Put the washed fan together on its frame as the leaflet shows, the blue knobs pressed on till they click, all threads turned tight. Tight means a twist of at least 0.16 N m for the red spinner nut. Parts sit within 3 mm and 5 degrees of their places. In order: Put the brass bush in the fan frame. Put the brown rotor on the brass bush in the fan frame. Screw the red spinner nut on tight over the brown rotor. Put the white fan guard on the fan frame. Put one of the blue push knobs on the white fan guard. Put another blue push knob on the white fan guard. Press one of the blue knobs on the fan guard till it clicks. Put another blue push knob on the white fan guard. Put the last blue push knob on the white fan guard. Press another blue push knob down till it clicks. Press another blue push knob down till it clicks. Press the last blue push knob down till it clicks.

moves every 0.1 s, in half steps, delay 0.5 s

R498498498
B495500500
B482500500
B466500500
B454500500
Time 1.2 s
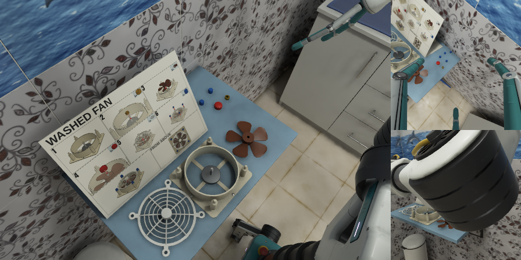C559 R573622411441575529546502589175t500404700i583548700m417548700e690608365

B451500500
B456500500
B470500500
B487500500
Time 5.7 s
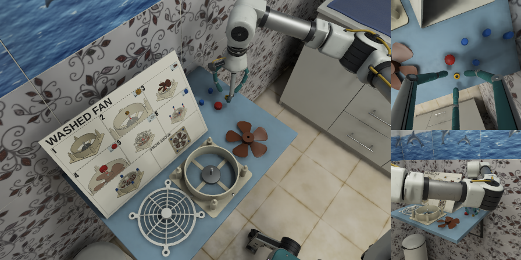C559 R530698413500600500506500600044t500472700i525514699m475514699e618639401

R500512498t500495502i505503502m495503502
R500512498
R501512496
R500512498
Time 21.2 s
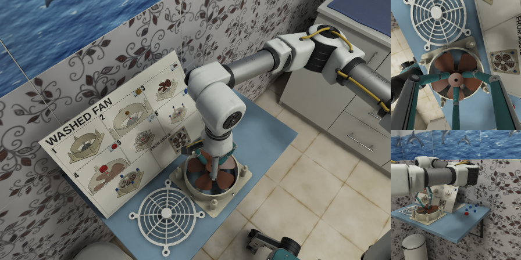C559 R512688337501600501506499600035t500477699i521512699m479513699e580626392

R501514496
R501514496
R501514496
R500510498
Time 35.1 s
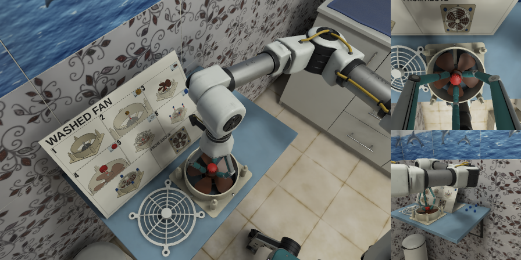C559 R512690337500600500593500536036t500476700i522512700m479512700e581628392

R500498498500346500500
R501498496500344500500
R501498496500344500500
R501498496500344500500
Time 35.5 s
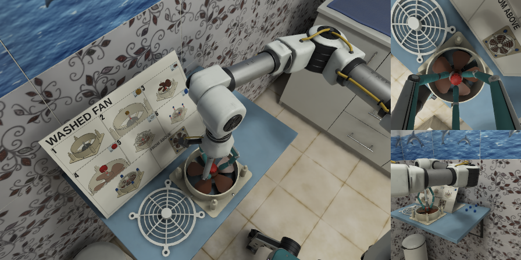C559 R512690337500600500531500595037t500475700i522512700m479512700e581626392

R500498498500346500500
R500498498500346500500
R500498498500354500500
R500498498500394500500
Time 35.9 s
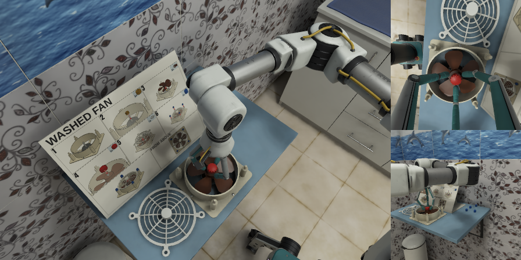C559 R512690337500600500446500584037t500475700i522512700m479512700e581625392

R500498498502442500500
hold
hold
hold
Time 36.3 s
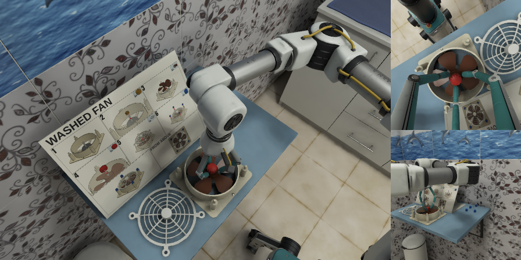C559 R512690337500600500402500522037t500475700i522512700m479512700e581624392

hold
R501498496500504498500t500505500i495497500m504497500
R501498496500512500500
R501498496500538500500t500505500i495497500m504498500
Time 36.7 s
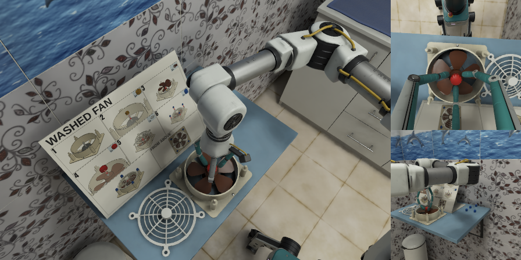C559 R512690337500600500406500465037t500475700i522512700m479512700e581624393

R500498498500568500500t500505500i495497500m505498500
R500498498500602500500t500505500i498500500m501500500
R500498498500626500500t500504499i493498498m505496498e506500503
R500498498500640500500t500508497i486494495m511491496
R500498498500646500500t500513495i480490492m517488493
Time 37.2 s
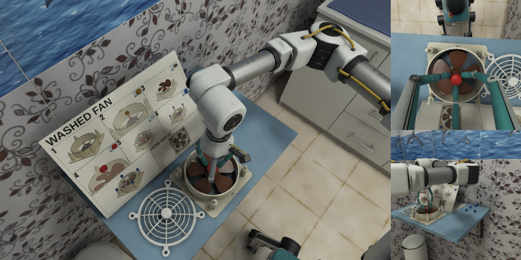C559 R512690337500600500406500467029t500479700i518510700m482510700e581624392

R500498498500648500500t500513495i480490492m517488493
R501498496500648500500i480491492
R501498496500648500500m516489494
R501498496500648500500
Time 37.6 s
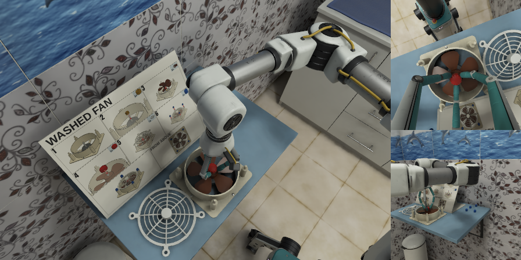C559 R512690337500600500400500506027t500481700i518509701m483511700e581625392

R501498496500648500500
R503498496500648500500
R503498496500648500500e506502503
R503498496500648500500
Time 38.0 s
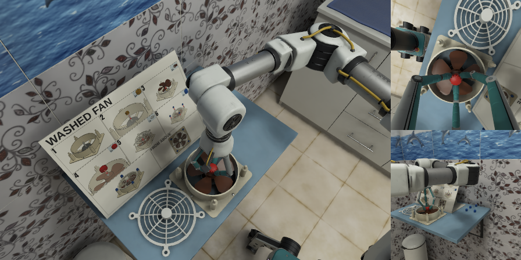C559 R512690337500600500446500584024t500482699i516508700m484510699e581625392

R501498496500648500500
R501498496500648500500i480492493m515488494
R501498496500648500500
R501498496500648500500
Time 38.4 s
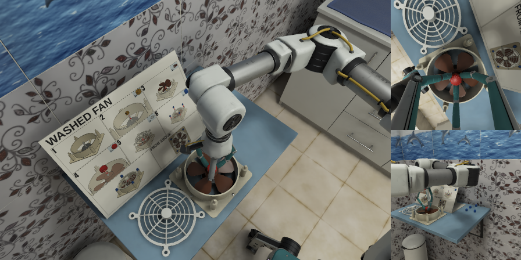C559 R512690337500600500527500596024t500482699i516508700m484510699e581627392

R501498496500650500500
R501498496500650500500
R501498496500648498500
R501498496500648500500
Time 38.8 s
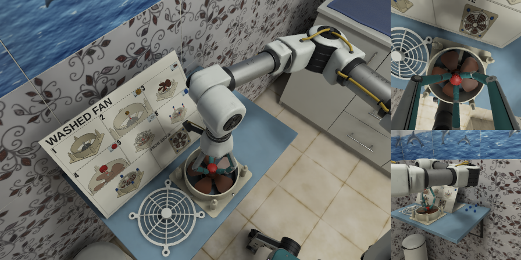C559 R512690337500600500590500543024t500482699i516508700m484510699e581627392

R501498496500648500500
R501498496500648500500e502504500
R501498496500648500500
R498498498500648500500m517490493
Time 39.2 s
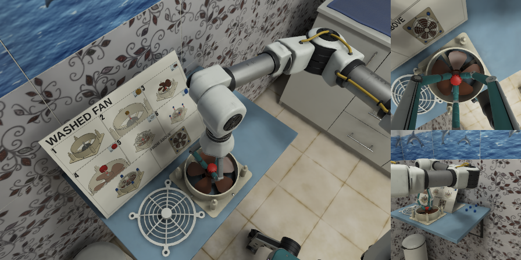C559 R512691338500600500592500461024t500482699i516509700m484509699e581629392

R500498498500650500500
R500498498500642500500
R500498498500602500500
R500498498500556500500
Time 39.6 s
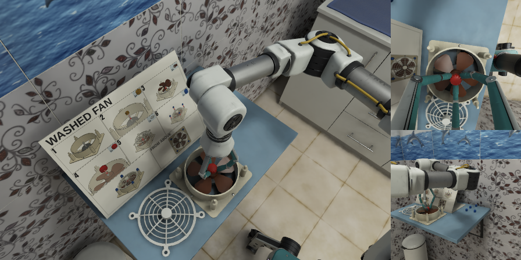C559 R512691337500600500531500405024t500481699i515509699m483509699e581630392

hold
Ri482490493
hold
hold
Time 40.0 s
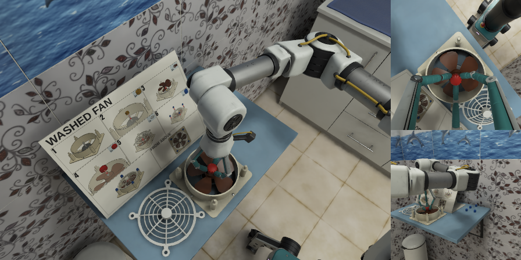C559 R512691337500600500450500414024t500482699i515509700m484509699e581632392

hold
hold
hold
hold
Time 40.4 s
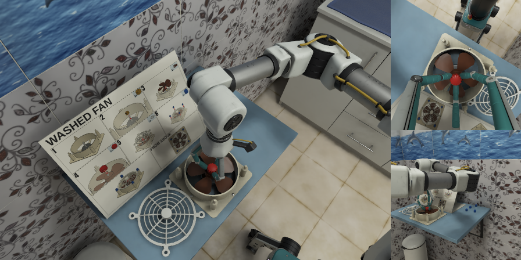C559 R512691337500600500430499428024t500482699i516509700m484509699e581632391

R500498498500492498500t500506498i490495497m509495497
R500498498500478498500t500499500i500500501m500500501
R500498498500436500500i501500500m499500500
R500498498502394500500t500498500i502500500m499501500
R500498498502364500500t500498500i502500499m499502499
R501498496500350500500t500497500i502500499m498502499
R501498496500346500500t500498500i502501500m498502500
R500498498500344500500t500498500i503502500
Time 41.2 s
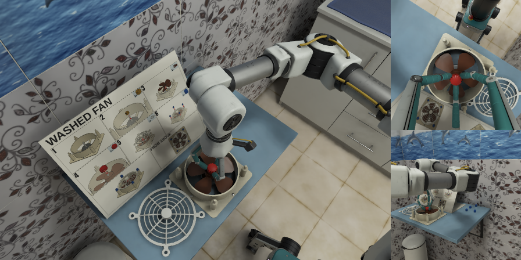C559 R512691337500600499432500427024t500481699i516509700m483510699e581632391

R500498498500346500500
R501498496500346500500t500498501
R501498496500346500500i501501500m499500500e504488503
R501498496500344500500
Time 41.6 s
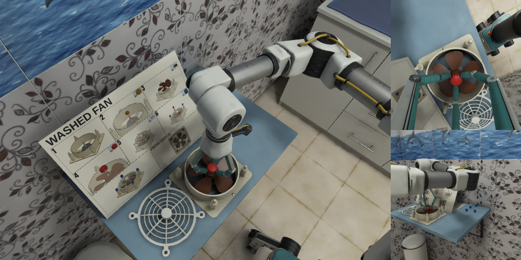C559 R512691338500600500494500400030t500478699i518510700m481511699e581631391

R500496498500344500500
R500498498500344500500
R500498498500344500500
R501498496500346500500
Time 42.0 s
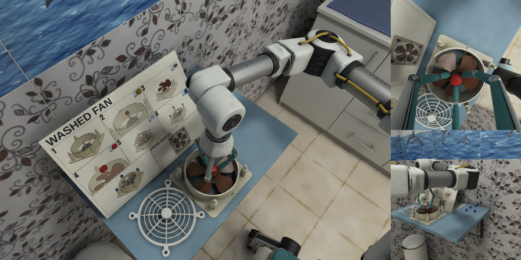C559 R512691338500600500574500433035t500476699i521512700m479512699e581630392

R501498496500346500500
R501498496500346500500
R500498498500344500500
R500498498500344500500
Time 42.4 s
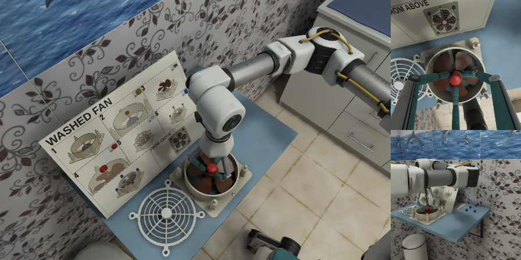C559 R512691338500600500599500515037t500475700i522512700m478512699e581628392

R500498498500344500500
R500498498500344500500
R500498498500346500500
R500498498500346500500e504490503
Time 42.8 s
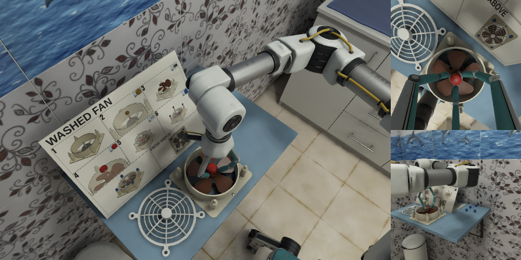C559 R512691337500600500551500586037t500475700i522512700m478512699e581627392

R501498496500346500500
R501496496500344500500
R501498496500344500500
R500496498500352500500
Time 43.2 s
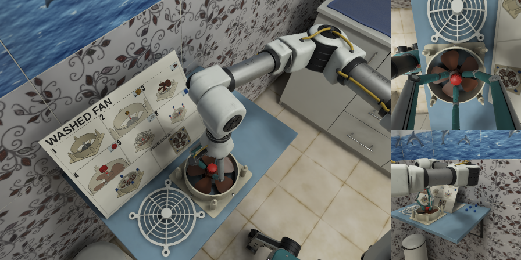C559 R512691338500600500465500594037t500475700i522512700m478512699e581626392

R500498498500394500500
hold
hold
hold
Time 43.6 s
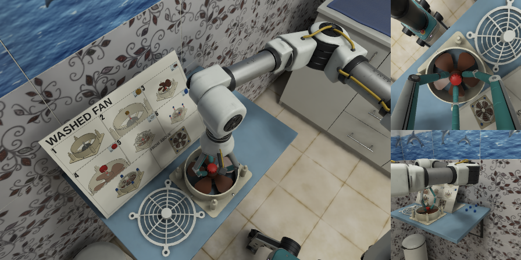C559 R512691337500600500405500532037t500475700i522512700m478512699e581624392

hold
hold
R501498496500504500500t500506500i495498500m504498500
R501498496500512500500
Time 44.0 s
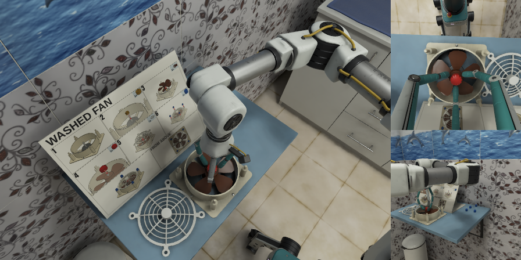C559 R512691337500600499406500466037t500475700i522512700m478512699e582624393

R500498498500536500500t500506500i495497500m504498500
R500498498500568500500t500506500i496497500m504498500
R500498498500602500500t500501500i499499500m504498500
R501498496500626498500t500503499i496499499m502498499
R501498496500640498500t500509497i489495496m508494497
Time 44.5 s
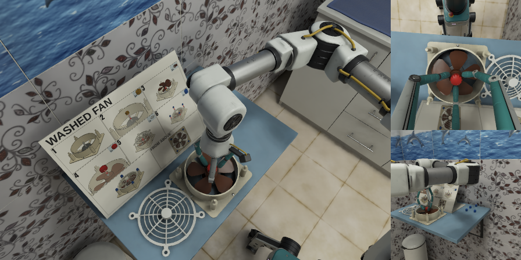C559 R512691337500600499406500465032t500478700i520511700m480511699e582624393

R501498496500646500500t500514495i482492493m514491494e502500500
R500498498502648500500t500511496i486493495m511492496
R500498498502648500500
R500498498500650500500
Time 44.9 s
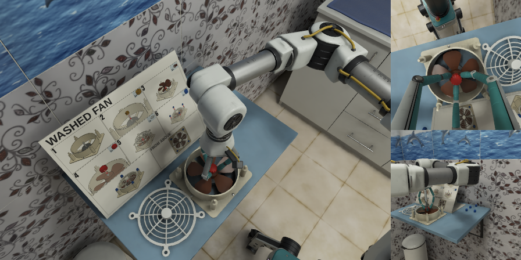C559 R512691338500600499400500505027t500481700i518509700m483511700e582625393

R500498498500650500500t500512496i485493495m513492495
R500498498500650500500
R500498498500648500500
R500498498500648500500t500513496i483492494m514491495
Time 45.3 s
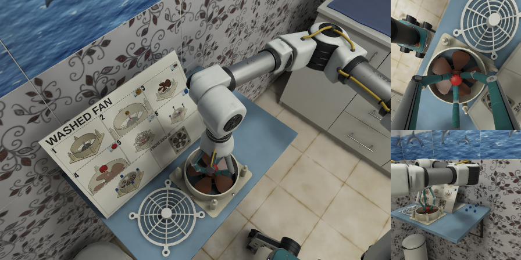C559 R512691337500600500436500577024t500482699i517509699m484510699e581625392

R502498498500648500500t500512497i485493495m512492496
R502498498502650500500t500510497i487494496m511493496
R502498498502650500500t500511497i486493495e502502500
R502498498500648500500t500513496i484492495m513492495
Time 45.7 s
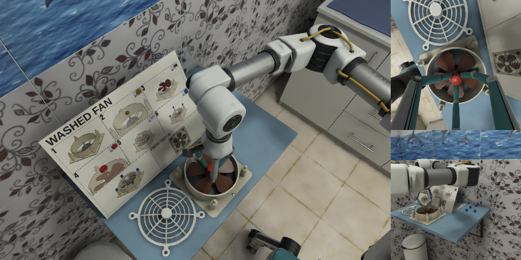C559 R512691337500600500516500599024t500482699i517509699m484510699e581626392

R502498498500648500500t500514496i483491494m515491495
R502498498500648500500t500515495i482491493m516490494
R500498498500650500500
R501498496500650500500i483491494
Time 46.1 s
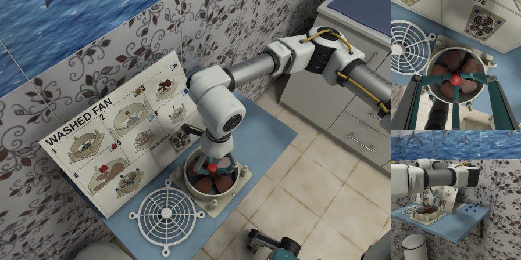C559 R512691337500600500585500553024t500482699i517509699m484509699e581628392

R501498496500648500500m517491494
R501496496500648500500t500510497i489493496m512494496
R501498496500648500500e502504500
R503498496500650500500i488493496m511493496
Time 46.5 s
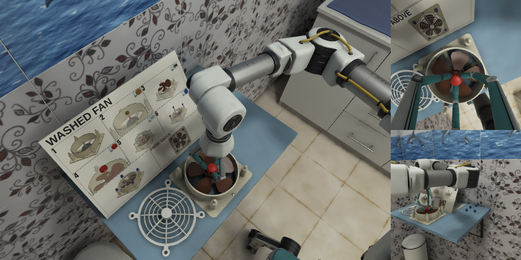C559 R512691338500600500596500471024t500482699i516509699m483509699e581628392

R503498496500650500500
R503498496500648500500
R501498496500640500500
R501498496500602500500
